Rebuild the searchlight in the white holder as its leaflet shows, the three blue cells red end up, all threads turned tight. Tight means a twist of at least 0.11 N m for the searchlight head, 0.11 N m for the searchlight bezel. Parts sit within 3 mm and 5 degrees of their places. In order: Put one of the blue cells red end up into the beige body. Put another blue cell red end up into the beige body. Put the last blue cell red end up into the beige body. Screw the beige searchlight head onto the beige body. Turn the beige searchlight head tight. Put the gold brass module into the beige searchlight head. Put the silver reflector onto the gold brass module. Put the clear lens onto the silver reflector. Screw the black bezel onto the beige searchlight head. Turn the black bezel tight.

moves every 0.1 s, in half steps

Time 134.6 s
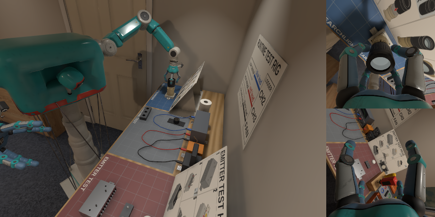C535 R418589327593534513518488402126t500427623i572500623m500572623r428500623e297581319 L528632529500600500600500495064t500539623i539500623m500461623r461500623e473534544

L500498502502390500500
L498498500502390500500
L500498500502390500500e498504504
L500498500500392502500
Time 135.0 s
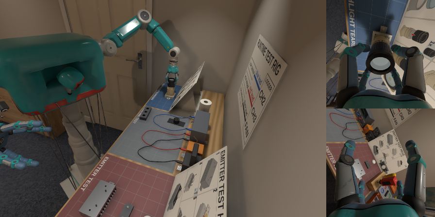C535 R418589326593534513518488402126t500427623i572500623m500572623r428500623e297581319 L528632530500600500572500569064t500539623i539500623m500461623r461500623e473534544

L500498500500392502500
L498498502502392500500
L498496502502392500500
L498496500502390500500
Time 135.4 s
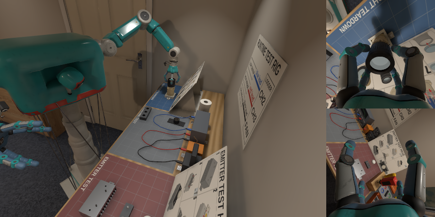C535 R418589327593534513518488402126t500427623i572500623m500572623r428500623e297581319 L528632530500600500501500600064t500539623i539500623m500461623r461500623e473534544

L500498500500390500500t500496500i496500500m500504500r504500500
L500498500500392500500t500495500i495500500m500505500r505500500
L500498502500398502500t500495500i495500500
L500498502500436500500t500495500i495500500m500505500r505500500
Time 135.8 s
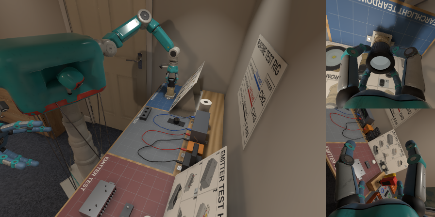C535 R418589327593534513518488402126t500427623i572500623m500572623r428500623e297581319 L528632529500600500436500577058t500535623i536500623m500464623r464500623e473533543

L500498500500476500500t500498499m500503499
L500498500t500493498i488500497m500511497r510500497
Lt500488496i481500494m500518494r517500494
L500498500500508500500t500486495i479500492m500520493r520500493
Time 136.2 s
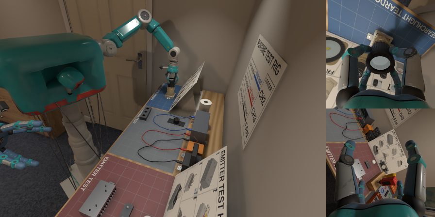C535 R418589327593534513518488402126t500427623i572500623m500572623r428500623e297581319 L528632530500600500422500563053t500533623i534500623m500467623r467500623e473533543

L500496500500546500500t500486496i479500493r518500494
L500496500500586500500t500487496m500519494r518500494
L500496500498606498500
L500496502498608498500
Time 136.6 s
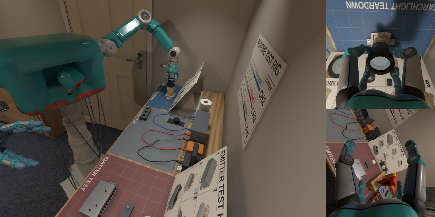C535 R418589327593534513518488402126t500427623i572500623m500572623r428500623e297581319 L528632529500600500464500593052t500533623i534500623m500467622r468500622e473534544

L500496502500608498500
L500496500500610500500
L500498500498610500500
L500496500498608500500
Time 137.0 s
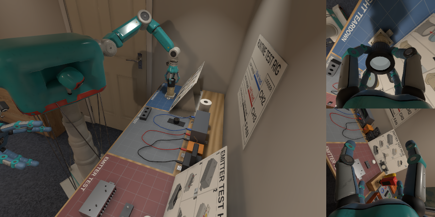C535 R418589327593534513518488402126t500427623i572500623m500572623r428500623e297581319 L528632530500600500543500590052t500533622i534500623m500467622r468500622e473534544

L500496500498608498500
L500498500498610498500
L498496500498610498500
L498496500500610500500
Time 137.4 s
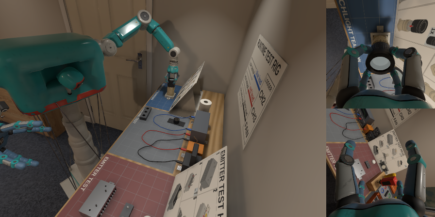C535 R418589327593534513518488402126t500427623i572500623m500572623r428500623e297581319 L528632529500600500595500531052t500533622i534500623m500467622r468500623e473534544

L500496500500608500500
L500496500498608500500
L500496500498610500500
L500496500498608500500
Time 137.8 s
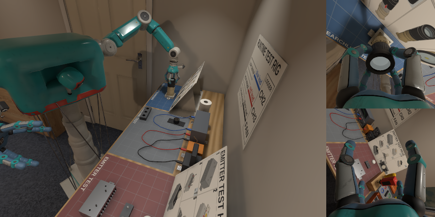C535 R418589327593534513518488402126t500427623i572500623m500572623r428500623e297581319 L528632529500600500593500462052t500533622i534500623m500467622r468500623e473535545

L498498500498608500500
L498498500498608500500
L498496500498610500500
L500496502498610500500
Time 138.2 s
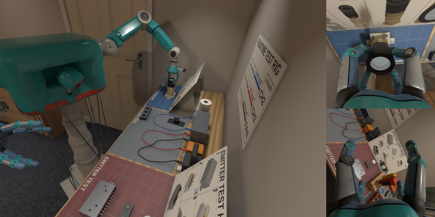C535 R418589327593534513518488402126t500427623i572500623m500572623r428500623e297581319 L528632529500600500527500404052t500533623i534500623m500467622r468500623e473535545

L500496502498610500500
L500496500498610500500
L500496500498608500500
L500496502498608498500
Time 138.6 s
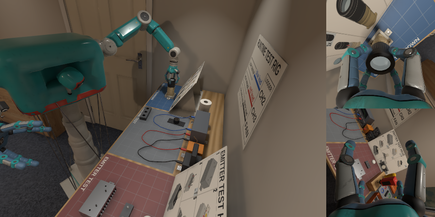C535 R418589327593534513518488402126t500427623i572500623m500572623r428500623e297581319 L528632529500600500449500414052t500533623i534500623m500467622r468500623e473535545

L498496502498610498500
L498496500500610500500t500490497i485500495m501514496r514500496
L500496500500608500500t500497499i495500499m500505499r505500499
L500496500498600500500t500501500i501500500m500499500r499500500
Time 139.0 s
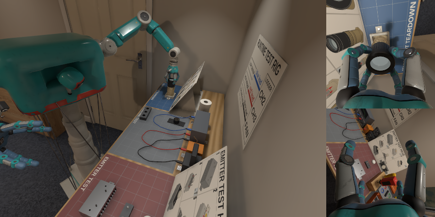C535 R418589327593534513518488402126t500427623i572500623m500572623r428500623e297581319 L528632530500600500403500477053t500533623i534500623m500467622r467500623e473535545

L500496500498564500500t500502500i502500500m500498500r498500500
L500496500500524500500t500503500i503500500m500497500r497500500
Lt500503500i503500500m500497500r497500500
L498498500
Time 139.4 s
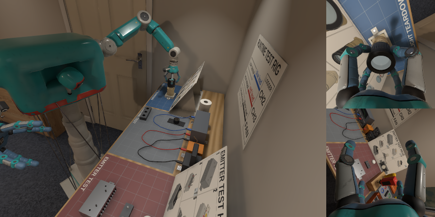C535 R418589327593534513518488402126t500427623i572500623m500572623r428500623e297581319 L528632530500600500400500505059t500537623i537500623m500464623r464500623e473535545

L498498500500494500500
L498498502500458500500t500501500m500498500r498500500
L500498502500418500500t500501500i501500500r498500500
L500498500502400500500e500506504
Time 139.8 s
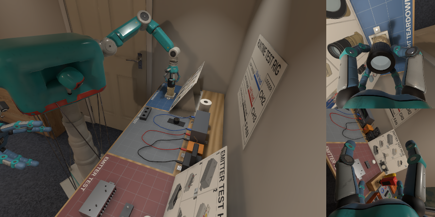C535 R418589327593534513518488402126t500427623i572500623m500572623r428500623e297581319 L528632530500600500403500475063t500538623i538500623m500462623r462500623e473535545

L500498500502398502500i501500500
L498498500500398500500
L498500502500396500500
L500498500500396500500t500501500
